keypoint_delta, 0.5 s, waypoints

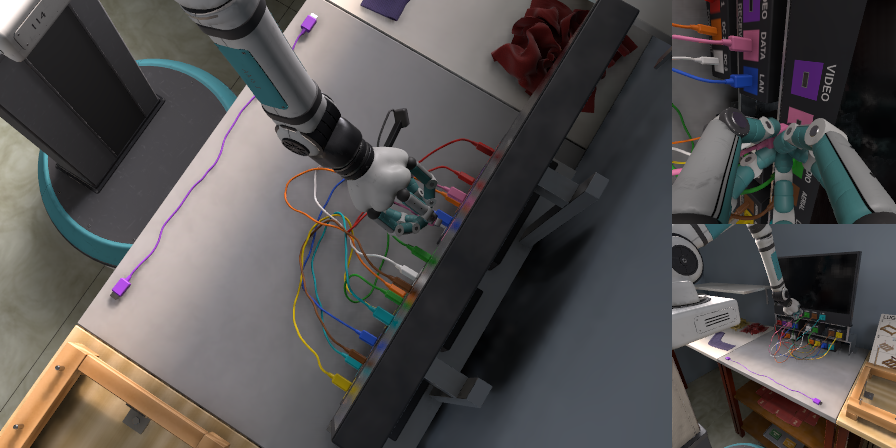R 140 1040 251, 69 64 -34, 0 -47 -88, 9, tips 0 -20 145, 1 -4 137, 6 7 141, -6 7 141, -17 2 143. Base. Camera 1274, 1 98 22, 100 -1 0

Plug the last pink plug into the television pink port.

R507493493492505503492517518t500513493i498504498m493492493r507491493l517496492
